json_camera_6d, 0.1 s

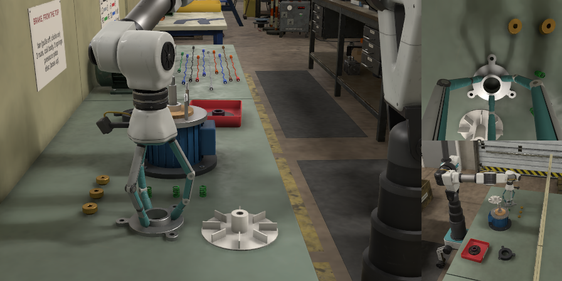R -100 133 984, 1 95 33, 49 -29 82, 50, tips 0 -31 199, 27 16 200, -27 16 200. Base. Camera 466, -1 -95 -32
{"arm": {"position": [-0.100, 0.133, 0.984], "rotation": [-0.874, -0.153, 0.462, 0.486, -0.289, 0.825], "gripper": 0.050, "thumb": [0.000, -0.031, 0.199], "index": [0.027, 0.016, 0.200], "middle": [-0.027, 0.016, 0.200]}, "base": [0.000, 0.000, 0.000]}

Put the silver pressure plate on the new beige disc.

{"arm": {"position": [-0.100, 0.130, 0.983], "rotation": [-0.874, -0.153, 0.462, 0.486, -0.289, 0.825], "gripper": 0.033, "thumb": [0.000, -0.004, 0.190], "index": [-0.007, -0.004, 0.185], "middle": [0.010, -0.006, 0.185]}, "base": [0.000, 0.000, 0.000]}
